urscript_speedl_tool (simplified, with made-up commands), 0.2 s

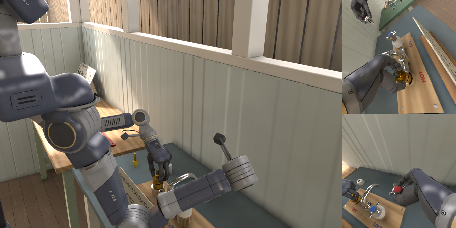R 159 519 823, -42 70 57, 80 0 59, 13, tips 15 27 124, 16 64 125, 6 45 62, -10 43 55, -22 42 51. L -53 644 1032, -1 100 0, -69 -1 73, 33, tips 15 -22 124, 24 -69 125, 6 -70 125, -10 -41 57, -22 -42 51. Base. Camera 740, 0 35 94, 100 0 0

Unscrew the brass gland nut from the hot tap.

right: speedl(in_tool([0.000, 0.000, 0.000, 0.00, 0.00, 0.00]), a=5)
right: rq_move(254)
right: set_thumb([0.000, 0.000, 0.000])
right: set_index([0.000, 0.000, 0.000])
right: set_middle([0.000, 0.000, 0.000])
right: set_ring([0.000, 0.000, 0.000])
right: set_little([0.000, 0.000, 0.000])
left: speedl(in_tool([-0.001, 0.002, -0.001, 0.02, -0.01, -1.85]), a=5)
left: rq_move(206)
left: set_thumb([0.000, 0.000, 0.000])
left: set_index([0.000, 0.000, 0.000])
left: set_middle([0.000, 0.000, 0.000])
left: set_ring([0.000, 0.000, 0.000])
left: set_little([0.000, 0.000, 0.000])
set_base([0.000, 0.000, 0.00])
